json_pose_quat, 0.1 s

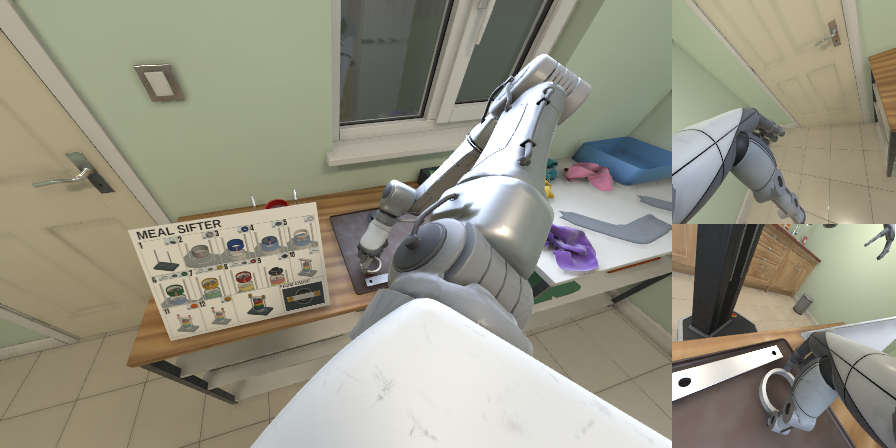R 275 -467 21, 0 0 -100, 6 100 0, 43, tips 12 9 134, 16 88 136, 7 47 77, -11 43 69. L 490 448 372, 0 0 -100, -100 0 0, 104, tips 9 10 133, 25 -112 135, 6 -113 135, -11 -113 131. Base. Head -51 45. Camera 103 -64 626, 44 -55 -71, -78 -62 0
{"right": {"position": [0.275, -0.467, 0.021], "rotation": [0.000, 0.031, 1.000, 0.002], "gripper": 0.043, "thumb": [0.012, 0.009, 0.134], "index": [0.016, 0.088, 0.136], "middle": [0.007, 0.047, 0.077], "ring": [-0.011, 0.043, 0.069]}, "left": {"position": [0.490, 0.448, 0.372], "rotation": [0.001, 0.707, -0.707, -0.001], "gripper": 0.104, "thumb": [0.009, 0.010, 0.133], "index": [0.025, -0.112, 0.135], "middle": [0.006, -0.113, 0.135], "ring": [-0.011, -0.113, 0.131]}, "base": [0.000, 0.000, 0.000], "head": [-0.898, 0.787]}

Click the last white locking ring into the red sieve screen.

{"right": {"position": [0.275, -0.467, 0.027], "gripper": 0.027, "thumb": [0.013, 0.023, 0.133], "index": [0.017, 0.076, 0.134], "middle": [0.007, 0.047, 0.075], "ring": [-0.011, 0.043, 0.066]}, "left": {"rotation": [0.001, 0.707, -0.707, 0.000]}, "head": [-0.895, 0.786]}
